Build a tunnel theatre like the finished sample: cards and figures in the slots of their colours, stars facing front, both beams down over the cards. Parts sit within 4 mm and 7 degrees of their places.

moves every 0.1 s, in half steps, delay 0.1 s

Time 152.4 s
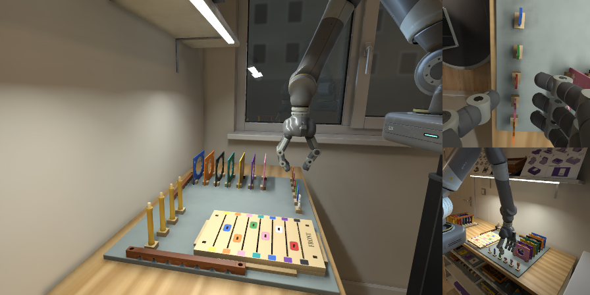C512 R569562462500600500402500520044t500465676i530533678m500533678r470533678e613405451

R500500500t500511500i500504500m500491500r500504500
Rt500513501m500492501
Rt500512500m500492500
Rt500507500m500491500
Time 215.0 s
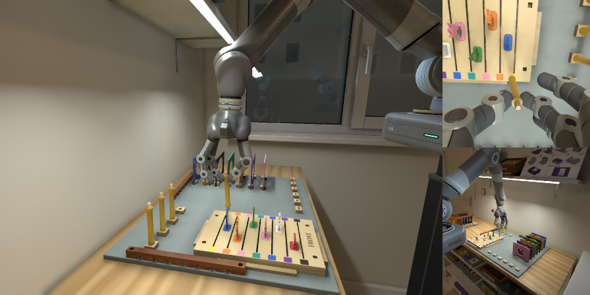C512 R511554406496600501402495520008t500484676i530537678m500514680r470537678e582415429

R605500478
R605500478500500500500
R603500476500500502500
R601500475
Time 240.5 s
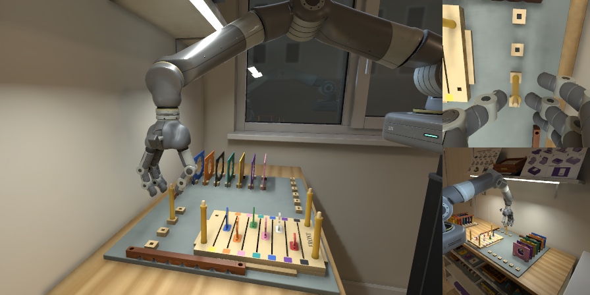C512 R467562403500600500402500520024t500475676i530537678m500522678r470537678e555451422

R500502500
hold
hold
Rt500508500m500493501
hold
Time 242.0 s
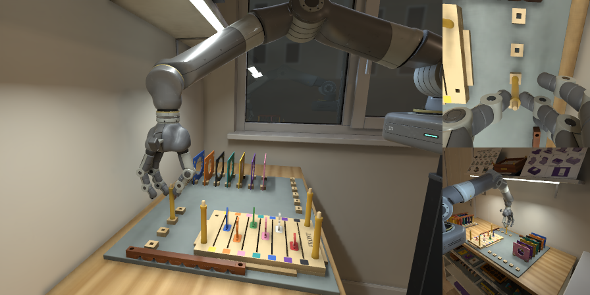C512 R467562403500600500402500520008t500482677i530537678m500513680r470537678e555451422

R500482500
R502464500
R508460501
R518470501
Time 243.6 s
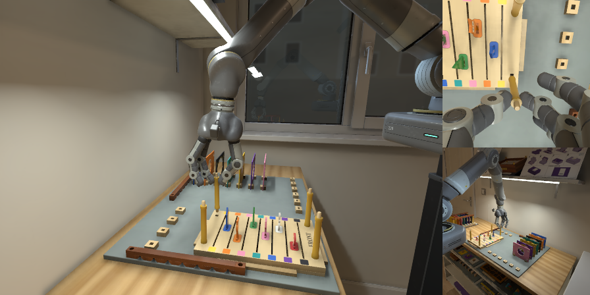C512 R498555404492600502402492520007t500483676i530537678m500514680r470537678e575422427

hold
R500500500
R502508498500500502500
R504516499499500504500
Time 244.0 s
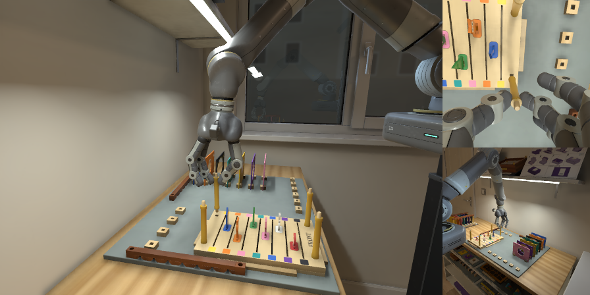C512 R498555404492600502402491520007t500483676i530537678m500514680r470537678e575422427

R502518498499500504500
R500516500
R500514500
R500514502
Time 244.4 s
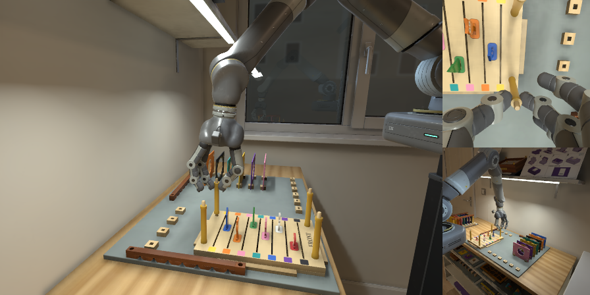C512 R499560404490599501403490520007t500483676i530537678m500514680r470537678e574423427

hold
R502504500
hold
R500500500
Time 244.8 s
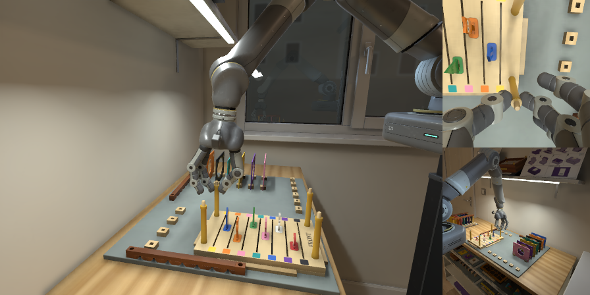C512 R499560404490599501403490520007t500483676i530537678m500514680r470537678e573423427

Rt500491500m500507500
Rt500489499
Rt500490498m500506499
Rt500492500m500506500
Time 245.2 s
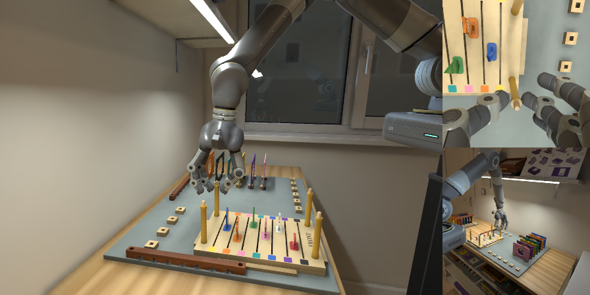C512 R499560404490599501403490520021t500475675i530537678m500519680r470537678e573423427

Rt500498500m500503499
Rt500501501
Rt500503501
hold
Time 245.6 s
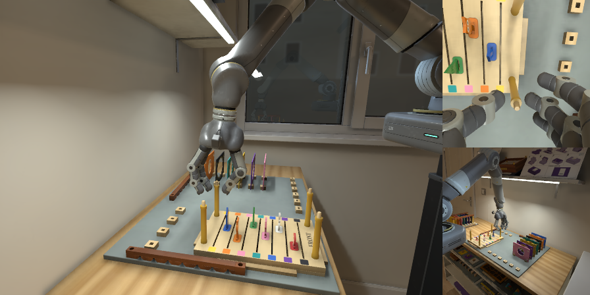C512 R499560404490599501403490520025t500473676i530537678m500522679r470537678e573423427

Rt500502500
hold
hold
R500480500
R500462500
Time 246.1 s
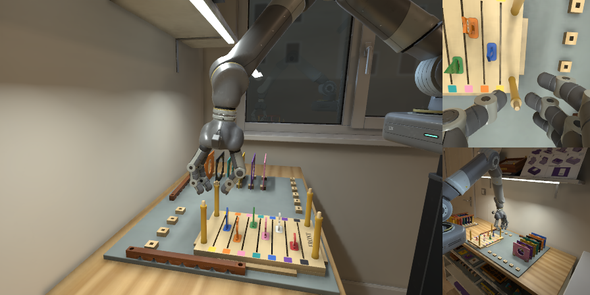C512 R498559404490599501403490520024t500475676i530537678m500522679r470537678e574423427

R501458506
R502466514
R500480528
R499492546500500498500
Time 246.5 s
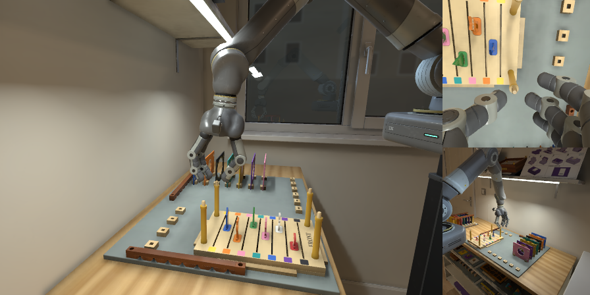C512 R499552407490599502403490520024t500475676i530537678m500522679r470537678e578419428

R501500573501500496500
R501502595e510510552
R502500608499500496500
R501498611499500496500
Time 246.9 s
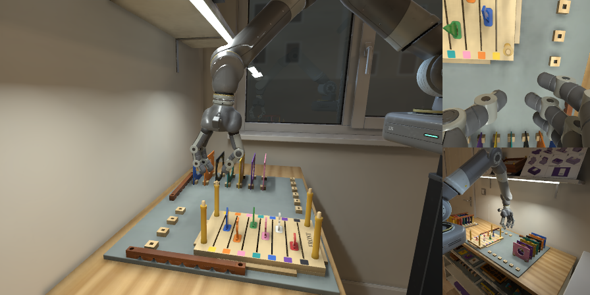C512 R499552427492600501402492520024t500475676i530537678m500522679r470537678e580421439

R502500608499500496500
R502500608501500496500
R501500611501500496500
R501500611501500496500
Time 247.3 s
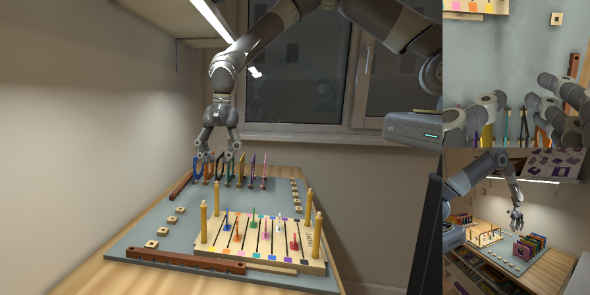C512 R499551451495600501402495520024t500475676i530537678m500522679r470537678e582424449

R501500609499500496500e506528550
R502500608499500496500e506532550
R502500606e504532541
R501500595501500496500e501530533
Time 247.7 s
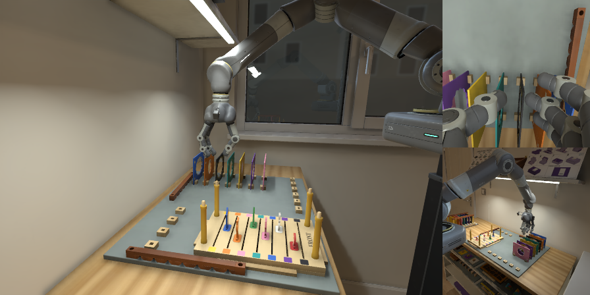C512 R500551477499600500402499520024t500475676i530537678m500522679r470537678e584431459

R499500571e498526524
R499500548
R501500522
hold
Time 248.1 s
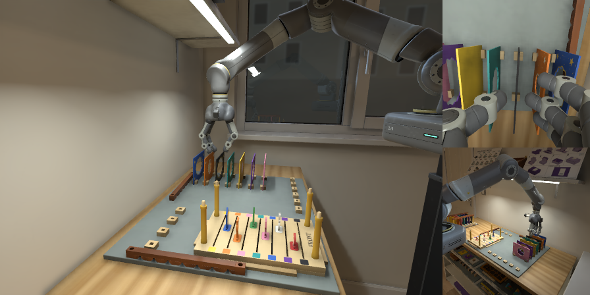C512 R500551486500600500402500520024t500475676i530537678m500522679r470537678e583435463

hold
R500500500
R500502500t500504500i500495500m500495500r500495500
R500512500t500505500i500487500r500487500
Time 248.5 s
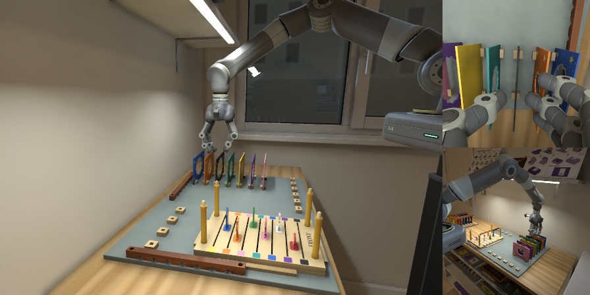C512 R500552486500600500402500520023t500476676i530536678m500521679r470536678e583435463

R500522500
R500526500i500487499r500487499
R500526500t500503499i500499499m500498499r500499499
R500526500t500509497i500498499m500496498r500498499
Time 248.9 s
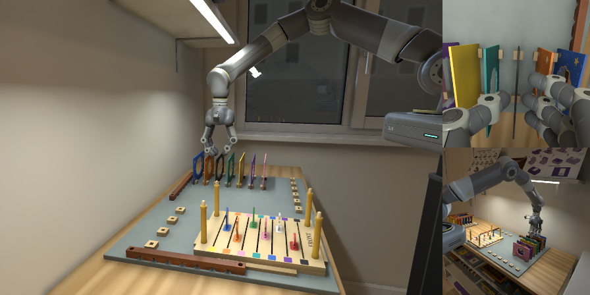C512 R500557486500600500402500520014t500480676i530522678m500517679r470522678e582438464

R500522500t500501500i500499500m500500499r500499500
R500514500t500503499i500496500m500498499r500496500
Rt500506498i500494499m500497499r500494499
Rt500509496i500494498m500495498r500494498
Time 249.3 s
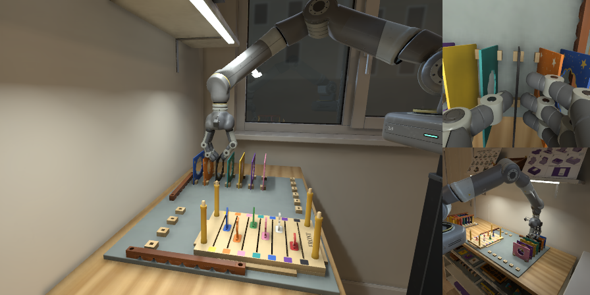C512 R500560486500600500402500520007t500485674i530520677m500515677r470520677e581439464

Rt500496501i500501500m500502501r500501500
Rt500492503i500500501m500505502r500500501
Rt500502503i500501502m500487494r500501502
Rt500505501m500487494
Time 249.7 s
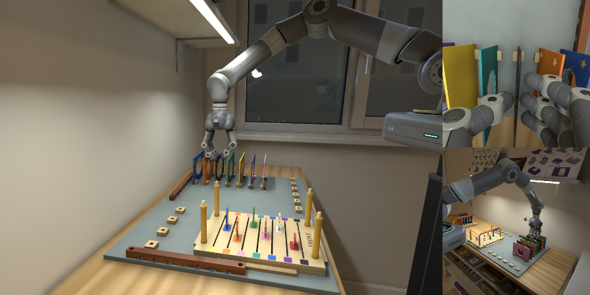C512 R500560486500600500402500520001t500485676i530519678m500509675r470519678e581439464

Rm500487494
Rt500507499m500487494
Rt500510497
Rt500512495
Rt500515493
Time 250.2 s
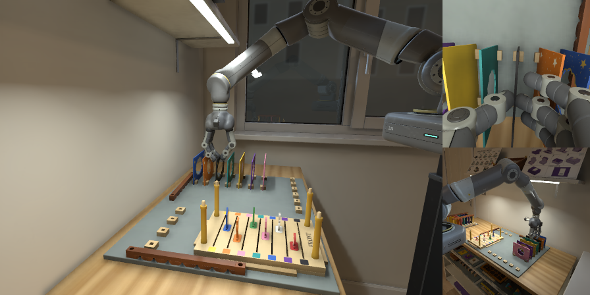C512 R500560486500600500402500520000t500487676i530518678m500508674r470518678e581439464

Rt500516492
Rt500517491
hold
hold
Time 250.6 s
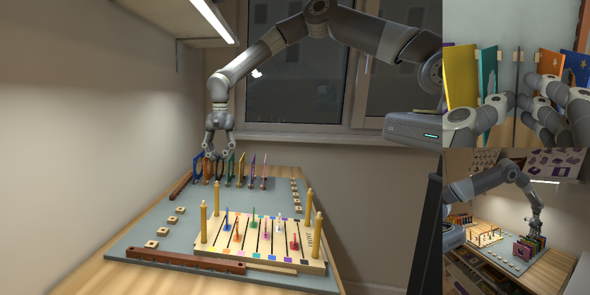C512 R500560486500600500402500520000t500489675i530518678m500509675r470518678e581439464

R500482500
R500462498
R501456494
R498464488
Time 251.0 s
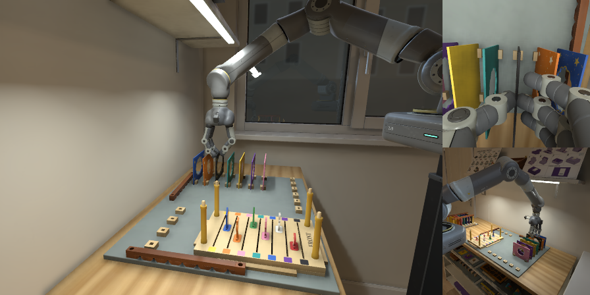C512 R500553486499600500402499520000t500489675i530518678m500509675r470518678e583436463

R494478473
R491490456
R486496433
R483500414e485488469
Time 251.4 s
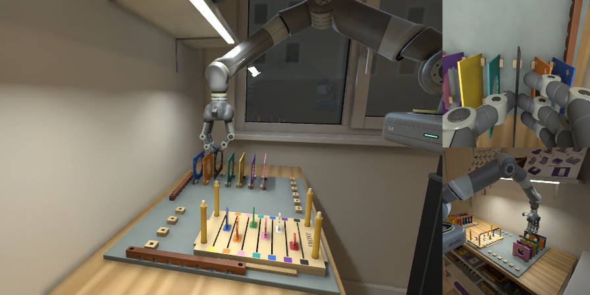C512 R497551477500600500402500520000t500489675i530518678m500509675r470518678e582432458

R481502402502500498500e481490465
R479500402
R482498408
R492498420
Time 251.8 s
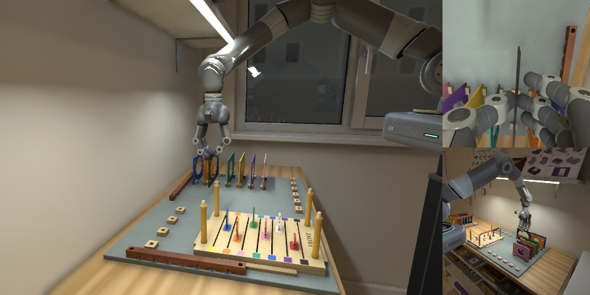C512 R493551456500600501402500520000t500489675i530518678m500509675r470518678e577430450

R509500431
R526500439
R546498451
R565498461
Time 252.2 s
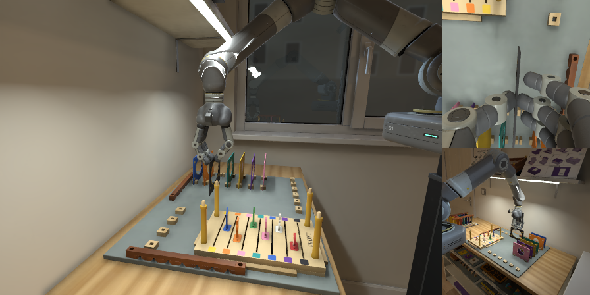C512 R499551442500600501402500520000t500489675i530518678m500509675r470518678e579424444

R582500466500500500500
R594500466e549450487
R599498463e551452486
R599498463500500498500e550454479
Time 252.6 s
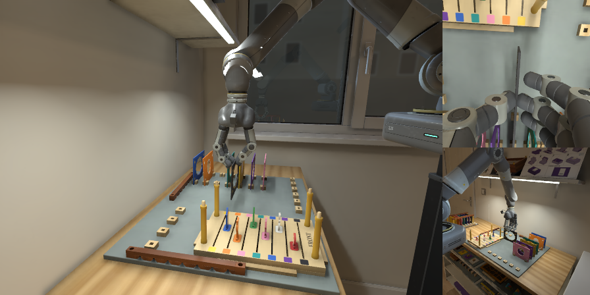C512 R521551433500600502402499520000t500489675i530518678m500509675r470518678e590413441

R599500463e548456475
R599500461e547460473
R599500463e547462471
R593500464500500498500e545468471
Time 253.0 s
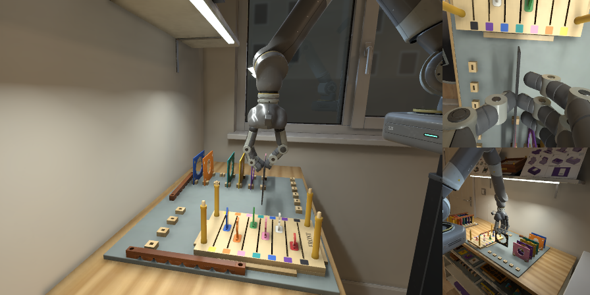C512 R543551425500600502402499520000t500489675i530518678m500509675r470518678e601404434

R578500466e537474473
R560500465e526480474
R539500456500500498500e512488474
R523500443e500494474
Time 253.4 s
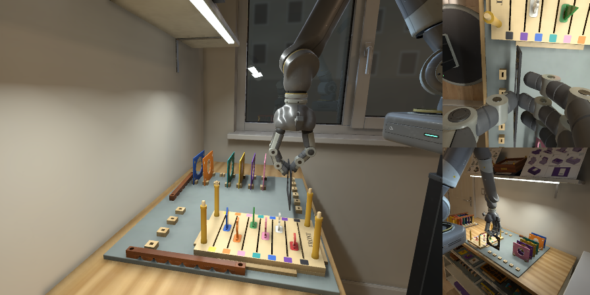C512 R554551417500600503402500520000t500490674i530518678m500511675r470518678e607399428

R503500428e488500474
R488500419e476506472
R482500408e468510469
R479500402500500500500e465512466
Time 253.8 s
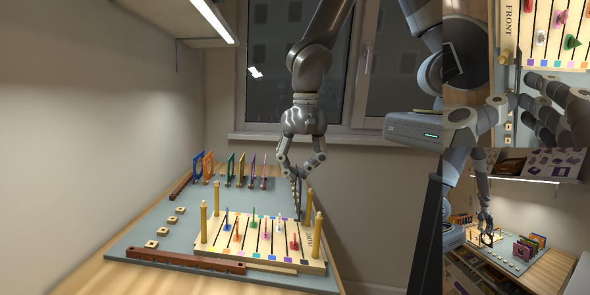C512 R553551400501600503402500520000t500490674i530518678m500511675r470518678e603400421

R479500400e463514464
R480500406500500500500e465516464
R483500425500500500500e472514469
R488502446e479512479
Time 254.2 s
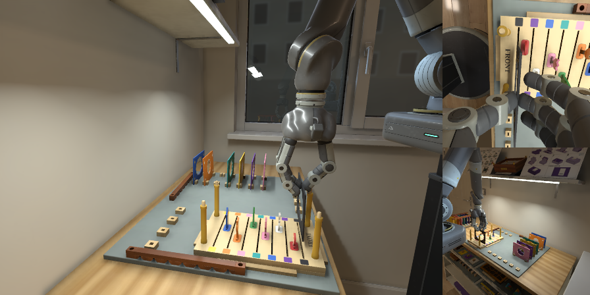C512 R549551380501600504402500520000t500490674i530518678m500511675r470518678e595403413

R493508469e482510487
R497514483e483510493
R499510494e490506496
Re498502500
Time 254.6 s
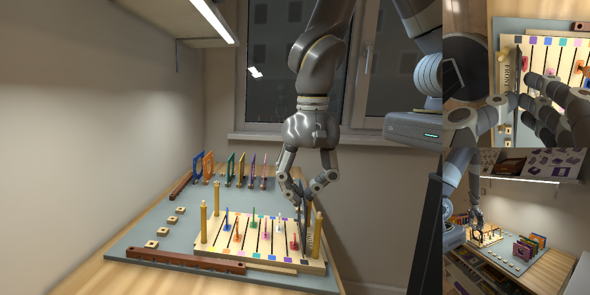C512 R548553375501600504402500520000t500490674i530518678m500511675r470518678e592405411

hold
hold
R504504499505500505500
R509508497509500509500
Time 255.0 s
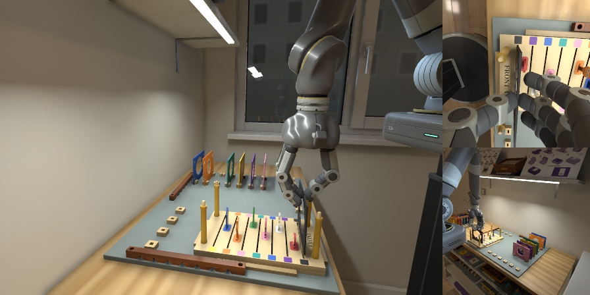C512 R548553375500600505402499520000t500490674i530518678m500511675r470518678e592405410

R507508495
R502508498
R498506500
R498504498
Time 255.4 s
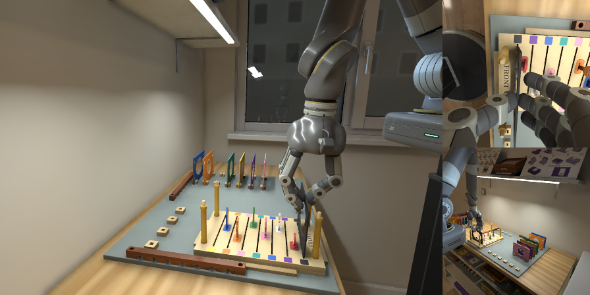C512 R549555374497600507402495520000t500490674i530518678m500511675r470518678e592405407

R500506498498500502500
R501510504496500501500
R503512509496500501500
R503512507496500501500
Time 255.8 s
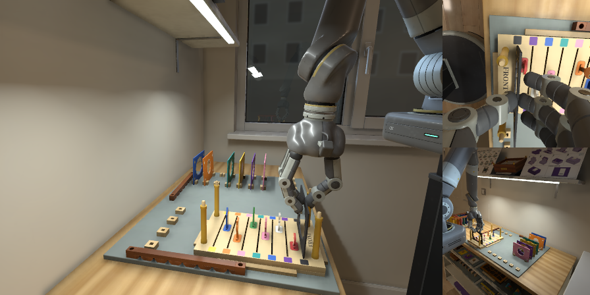C512 R549557375496600505402495520000t500490674i530518678m500511675r470518678e591405407

R501508504
R500502502498500500500
hold
hold
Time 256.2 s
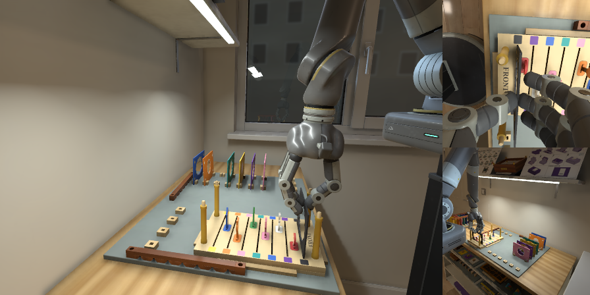C512 R549558375496600504402495520000t500491674i530518678m500511675r470518678e591405408

Rt500493501m500506500
Rt500487502m500506499
Rt500486501m500506499
Rt500491501m500508500
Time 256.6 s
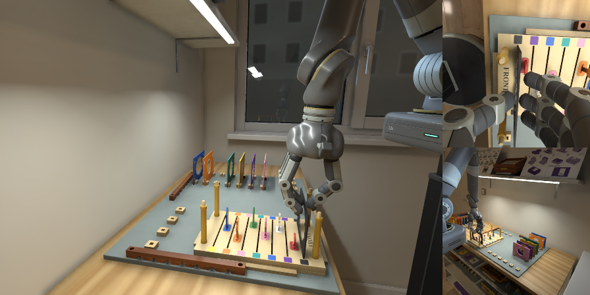C512 R549558375496600504402495520011t500481675i530518678m500516674r470518678e591405408

Rt500500501m500504502
Rt500504501m500501503
Rt500505500m500498502
Rm500498502
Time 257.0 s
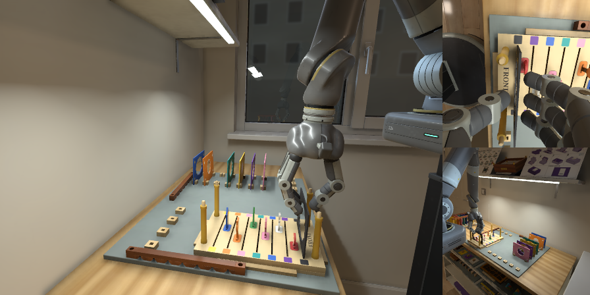C512 R549558375496600504402495520014t500482676i530518678m500519677r470518678e591405408

Rm500499501
hold
hold
R500486500
R500470502
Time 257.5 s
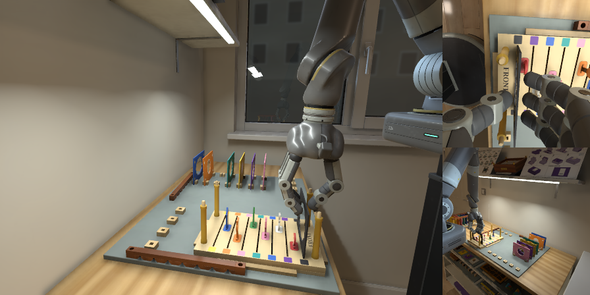C512 R549557375496600504402495520013t500483676i530518678m500519678r470518678e592405409

R500468512
R497476522
R494488538
R491496557
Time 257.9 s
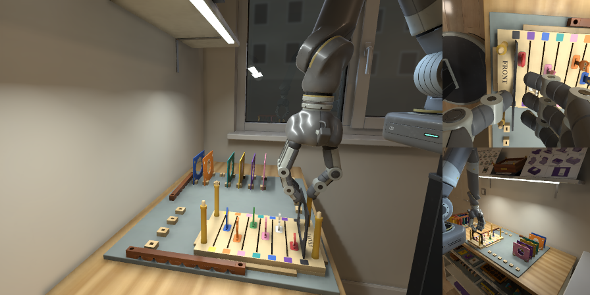C512 R548552380496600504402495520013t500483676i530518678m500519678r470518678e597402412

R488500579498500498500
R485500597e510502554
R484500605e511502556
R486500605
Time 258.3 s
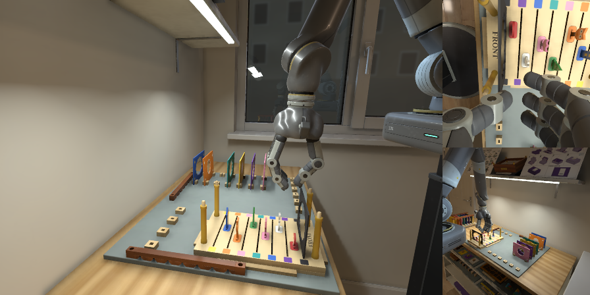C512 R545552400497600503402496520013t500483676i530518678m500519678r470518678e599402423

R484500605500500498500
R484500605
R482500604
R484500605500500500500
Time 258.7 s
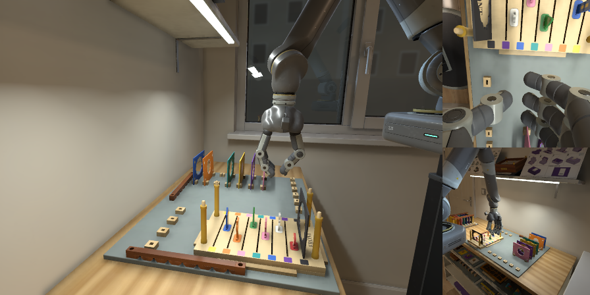C512 R541552423498600502402497520013t500483676i530518678m500519678r470518678e601403433

R484500605498500498500
R483500607e508518556
R484500605e508520554
R484500605
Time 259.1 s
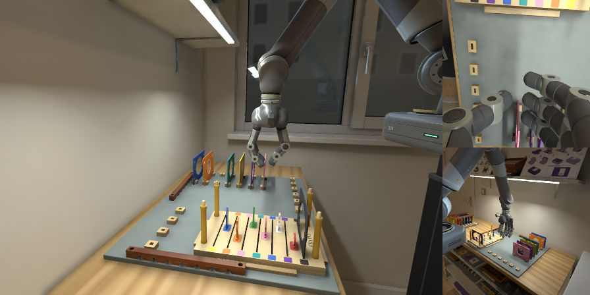C512 R538552446499600501402499520013t500483676i530518678m500519678r470518678e603407446

R484500605500500500500
R484500605500500498500
R485500599
R486500589500500500500
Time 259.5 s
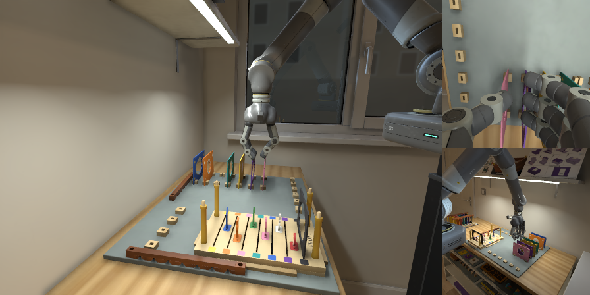C512 R534552469500600500402500520013t500483676i530518678m500519678r470518678e603413456

R490500567500500500500
R493500545
R497498520
R499498504
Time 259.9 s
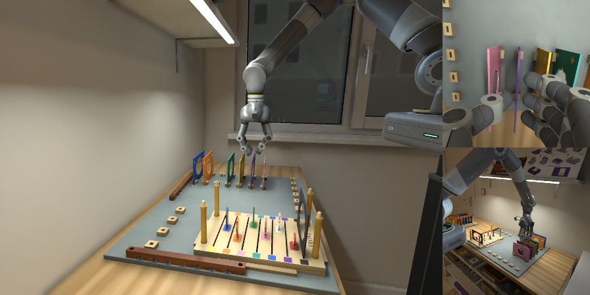C512 R533552480500600500402500520013t500483676i530518678m500519678r470518678e603416460

hold
hold
R498518500e494510511
R500534500e487520516
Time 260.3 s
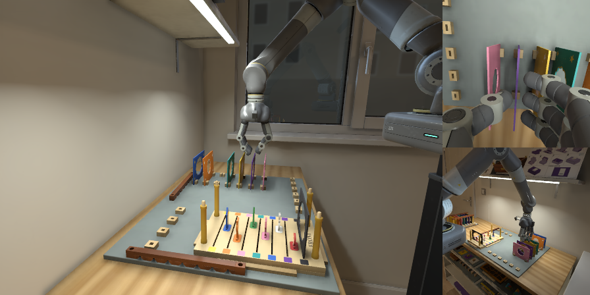C512 R533553480500600500402500520013t500483676i530518678m500519678r470518678e603417461

R500540500e486520514
R500534498
R500520498
hold
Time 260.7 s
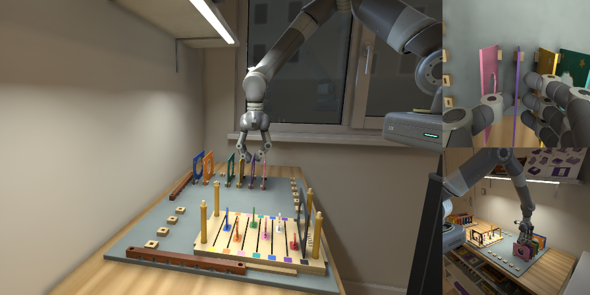C512 R533560480500600500402500520013t500483676i530518678m500519678r470518678e600420463

hold
hold
hold
Rt500507499m500487495
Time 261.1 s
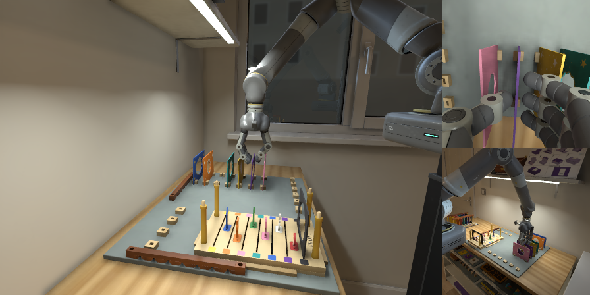C512 R533560480500600500402500520013t500483676i530518678m500519678r470518678e600420463

hold
Rm500487495
Rm500487494
Rt500506499
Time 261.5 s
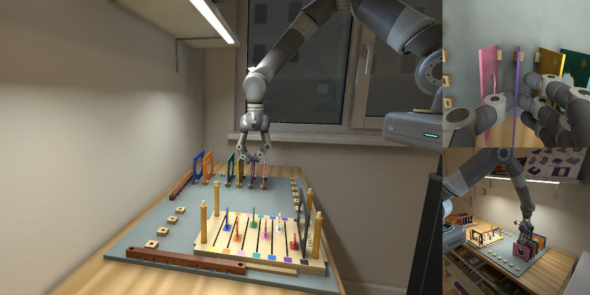C512 R533560480500600500402500520000t500487676i530518678m500508675r470518678e600420463

Rt500508498
Rt500511496
Rt500512495
Rt500513494
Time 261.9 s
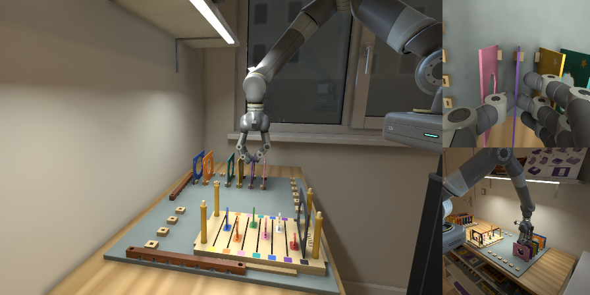C512 R533560480500600500402500520000t500488676i530518678m500509675r470518678e600420463

hold
hold
R500482500
R500464498
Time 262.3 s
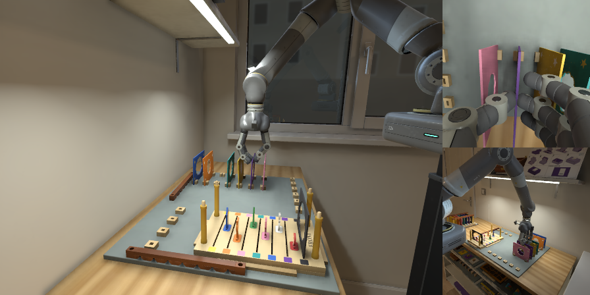C512 R532557480500600500402500520000t500489675i530518678m500510675r470518678e601419463

R499456494
R498464486
R494478473
R491490456
